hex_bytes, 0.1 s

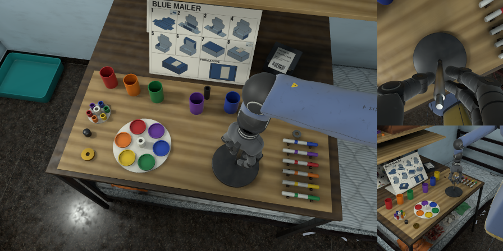R 151 882 331, 0 100 0, 74 0 -68, 17, tips 0 -21 177, 15 19 178, -15 19 178. Base. Camera 1797, -1 90 44, 100 1 0

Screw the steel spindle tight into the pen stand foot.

7FC80E80280A7FD5CFE3C800800800800800800800800800800800800
